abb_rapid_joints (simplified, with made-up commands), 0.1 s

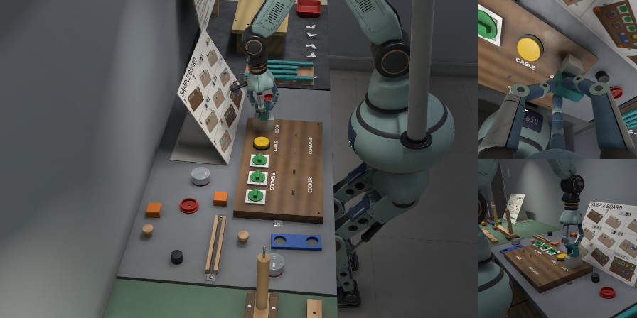R joints -2 21 122 -2 37 94, 349 13 875, -15 -2 -99, 0 -100 2, 18, tips 0 -11 145, 18 10 145, -17 10 145. Torso joints 258. Base. Camera 266 1587 1982, 8 -76 -64, -99 -11 0
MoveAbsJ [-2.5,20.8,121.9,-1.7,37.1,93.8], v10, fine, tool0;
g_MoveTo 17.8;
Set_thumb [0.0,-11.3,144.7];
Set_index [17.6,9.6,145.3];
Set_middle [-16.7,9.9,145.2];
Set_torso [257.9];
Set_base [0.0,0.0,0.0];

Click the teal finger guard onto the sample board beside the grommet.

MoveAbsJ [-2.5,21.6,122.0,-1.7,36.2,93.8], v40, fine, tool0;
g_MoveTo 3.1;
Set_thumb [1.0,-1.4,139.7];
Set_index [-3.3,1.4,134.3];
Set_middle [2.3,3.4,136.0];
Set_base [0.0,0.1,0.0];
